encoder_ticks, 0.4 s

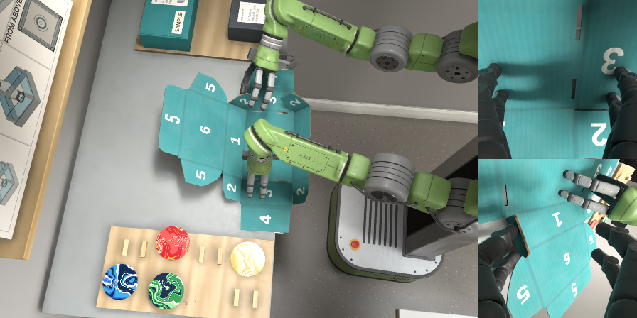R joints 11 11 51 40 90 -117 -67, 622 -109 109, 20 75 -64, -30 66 68, 92, tips 18 -54 147, 18 53 147, -18 53 147, -18 -59 146. L joints -13 12 68 11 36 -111 -38, 580 76 15, 1 0 -100, -5 100 0, 126, tips 18 74 147, 18 -73 147, -18 -73 147, -18 74 147. Torso joints 746. Base. Camera 572 504 1287, 5 -34 -94, -99 -14 0
2175,2172,2631,2502,3067,720,1288,92,18,-54,147,18,53,147,-18,53,147,-18,-59,146,1895,2189,2817,2177,2459,786,1619,126,18,74,147,18,-73,147,-18,-73,147,-18,74,147,746,0,0,2048

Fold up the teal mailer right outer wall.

2238,2107,2743,2493,3163,566,1390,126,18,-72,147,18,74,147,-18,74,147,-18,-74,147,1896,2187,2795,2182,2449,807,1603,117,17,68,149,18,-67,149,-18,-70,148,-18,72,148,745,0,0,2048
